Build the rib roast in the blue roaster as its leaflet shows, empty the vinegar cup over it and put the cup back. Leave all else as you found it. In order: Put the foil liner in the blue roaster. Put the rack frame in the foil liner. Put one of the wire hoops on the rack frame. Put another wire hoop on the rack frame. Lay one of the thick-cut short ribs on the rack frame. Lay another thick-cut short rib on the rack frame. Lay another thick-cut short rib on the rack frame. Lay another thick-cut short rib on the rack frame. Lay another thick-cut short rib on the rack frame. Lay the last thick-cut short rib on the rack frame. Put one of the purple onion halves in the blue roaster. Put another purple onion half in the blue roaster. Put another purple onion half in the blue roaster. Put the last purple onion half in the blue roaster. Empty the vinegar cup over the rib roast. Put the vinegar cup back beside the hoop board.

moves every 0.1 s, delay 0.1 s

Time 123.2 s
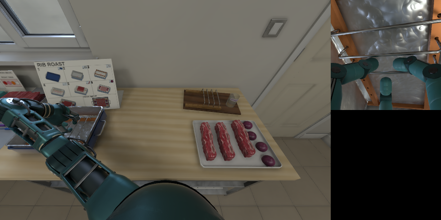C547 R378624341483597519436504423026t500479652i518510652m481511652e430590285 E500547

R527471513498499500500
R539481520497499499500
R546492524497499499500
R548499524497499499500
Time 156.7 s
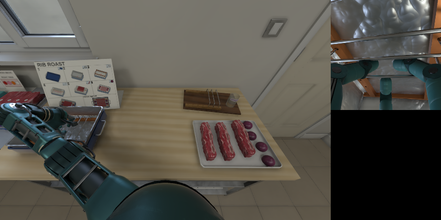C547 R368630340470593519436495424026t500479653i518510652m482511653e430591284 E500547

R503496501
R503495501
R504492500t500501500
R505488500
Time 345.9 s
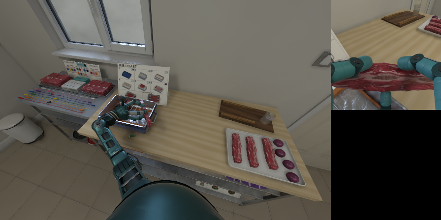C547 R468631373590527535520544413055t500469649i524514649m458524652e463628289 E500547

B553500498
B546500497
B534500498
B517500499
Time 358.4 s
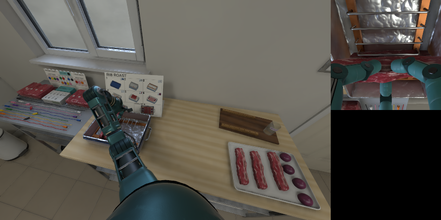C547 R428640364482598505432491427022t500483650i515509650m480512652e460613301 E500547

R508507496502499513500t499508497i489500496m520486488
R513512495503499517500t499508497i489500496m520486488
R513514496504500519500t499508497i489500496m520486488
R508515497503500515500t499508496i489501496m520486488
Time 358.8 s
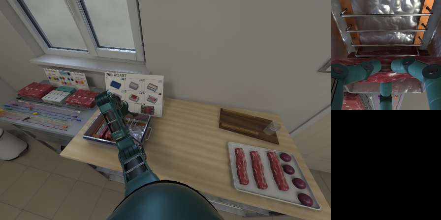C547 R430643362464593508436482426022t500483651i515509650m480512652e467621298 E500547

R502514498502500509500t499508496i489501496m520486488
R499511500t499507496i489501496m520486487
R499508500t499507496i489501496m520486487
R500506500t499507496i489502496m520486487
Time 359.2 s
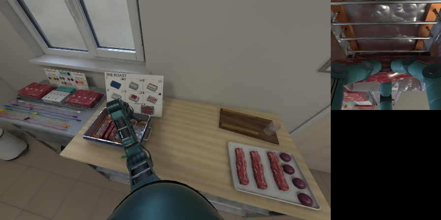C547 R431649362453588511438476425022t500483650i515509650m480512652e474629294 E500547

R501504500t499507497i489502497m519486488
R501502500500500499500t499507497i489502496m519486488
R500501499499500496500t499507497i489502496m519486488
R497502500498500492500t499507497i489502496m519486488
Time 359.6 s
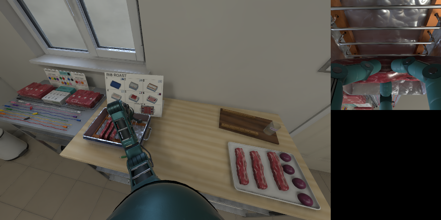C547 R431651362455588511438477425022t500483650i516509650m480512652e474629293 E500547

R494504501497500487500t499507497i489502497m519485488
R492505502496500484500t499507497i489503497m519485488
R492506502496500485500t499507497i489503497m519485488
R492508502497500488500t499507497i489503496m519485488
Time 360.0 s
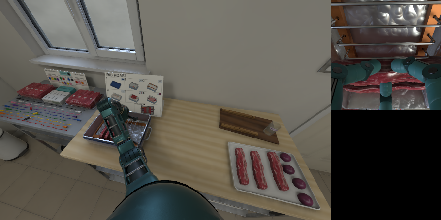C547 R429653363472596506434485426022t500483650i516509651m480512651e468624296 E500547

R493509501498500490500t499507497i489503496m519485488
R495507501499500493500t499507497i489503496m519485488
R497502501500500497500t499507497i489503497m519485488
Rt499507497i489503497m519485488
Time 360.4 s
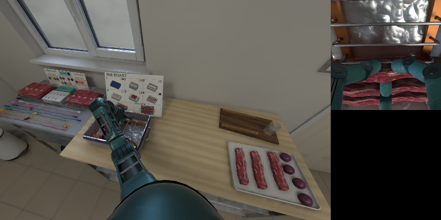C547 R427657363485599503433492426022t500483650i516509650m480512651e461618298 E500547

Rt499507497i489503497m519485488
Rt499507497i489503497m519485488
Rt499504499i495501499m510492495
Rt500500499i499500500m501500500
Rt500499500i501500500m499500500
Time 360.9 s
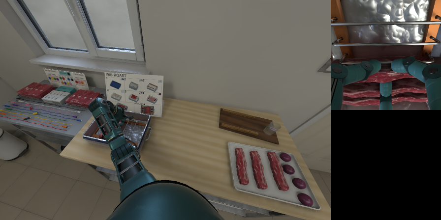C547 R427657363485599503433492426023t500483651i516509650m480512652e461618298 E500547

Rt500498500i502501500m499500500
Rt500498500i502501500m500500499
Rt500497500i503502500m500500499
Rm500500499
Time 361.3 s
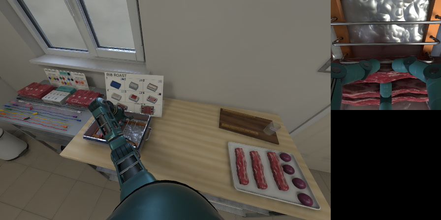C547 R427656363485599503433492426028t500480651i517510651m477513652e461618298 E500547

hold
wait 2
R501499499
R501497499
R501493500
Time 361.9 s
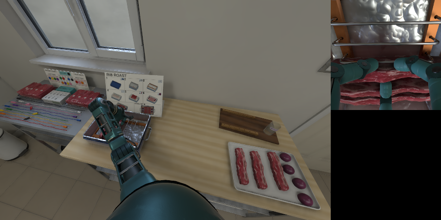C547 R427656363485599503433492426031t500479651i519511651m477514652e461618298 E500547

R502488500
R502485500
R503484499
R502487499t500497501i502501501
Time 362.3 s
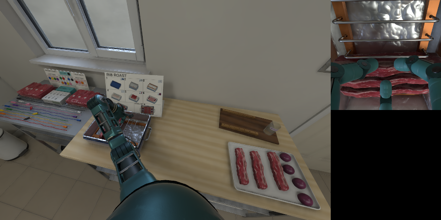C547 R427651363485599503433492426031t500479651i519511651m477514652e461617298 E500547

R501494500t500496501i503501501
Rm501500501
R500500500t500497501i502501501
hold
R506496499502505502500t500492501i507504501m495503500
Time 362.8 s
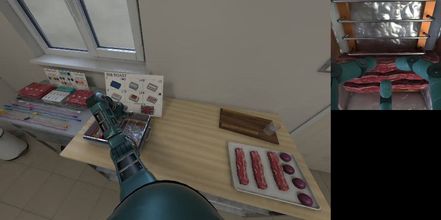C547 R428648363485599503433492426035t500475652i522513652m477513652e460616299 E500547

R516490499505512508500t500488500i511506500m490506500
R528489500508521514500t500483500i515509500m485508500
R538494500511529519500t500482500i516509500m484509500
R544500499512534523500t500484500i515509500m485509500
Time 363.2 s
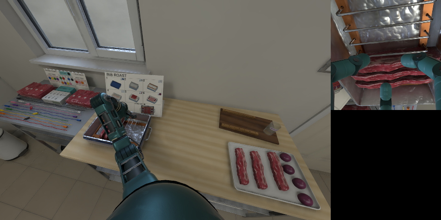C547 R434645363476596514422489438056t500463652i531518652m469518653e466622297 E500547

R546502498513536524500
R546501497513536523500
R546501497512536522500
R548502497512537522500
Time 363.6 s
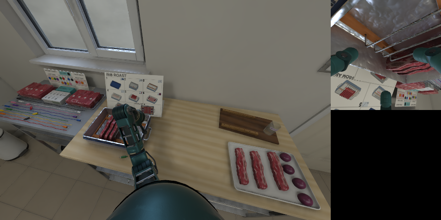C547 R453645363461578548408467480089t500447652i546526652m454526653e480636286 E500547

R549502496512537523500
R549501495511537523500
R550501495511538523500
R550501494511538522500
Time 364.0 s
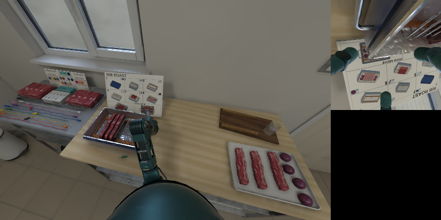C547 R471645363471558576421441515090t500447652i546527652m454527653e491645273 E500547

R550501492510538522500
R550500490510538521500
R550500489510538521500
R550500489509538521500
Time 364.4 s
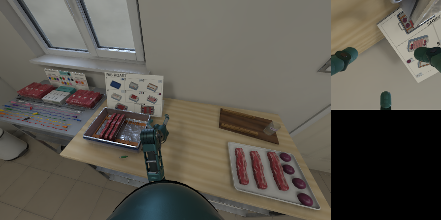C547 R497644359508538592467414539090t500447652i546527652m454527653e497648263 E500547

R550500488509537520500
R549500486509537519500
R548500485510538520500
R548499484510538520500
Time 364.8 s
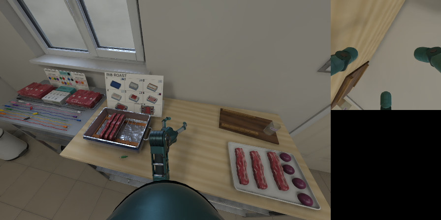C547 R519644354546535582515406531090t500447652i546527652m454527653e499649260 E500547

R548499483510539519500
R548499481511539519500
R547499480512539519500
R547498479512539519500
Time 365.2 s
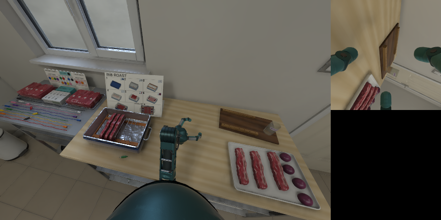C547 R541644345574542552551414497090t500447652i546527652m454527653e503648265 E500547

R546498479512539519500
R545499479512539519500
R544499479512539519500
R542499479512539519500
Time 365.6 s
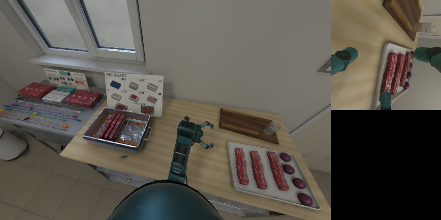C547 R561644336580559515557435450090t500447652i546527652m454527653e510645273 E500547

R541498478513539519500
R540498478513539519500
R540498479513538519500
R539498480514538519500
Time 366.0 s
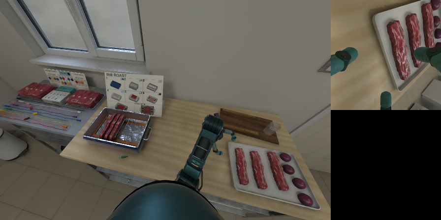C547 R578644325559579486532461413090t500447652i546527652m454527653e524639279 E500547

R539498480515538519500
R538499480515538518500
R537499480515538518500
R536500480515537518500
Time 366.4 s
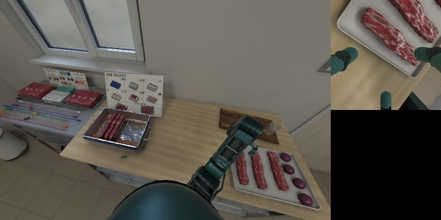C547 R594644317524595481485484402090t500447652i546527652m454527653e541632279 E500547

R535501481516536518500
R528508484513530514500
R518518490508519509500
R508519496504509504500
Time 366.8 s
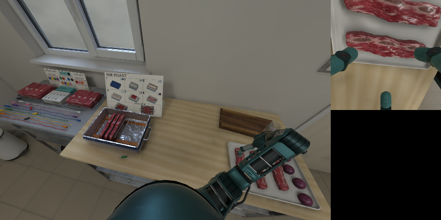C547 R607646309492600498440494420090t500447652i546527652m454527653e554626272 E500547

hold
R500502500500501499500
hold
R499500500500500500500
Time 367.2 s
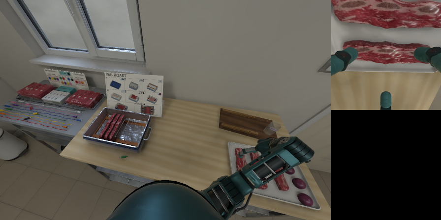C547 R610650308488599503434494425090t500447652i546527652m454527653e554627269 E500547

R499506499
R500518498
R500526498
R500525498
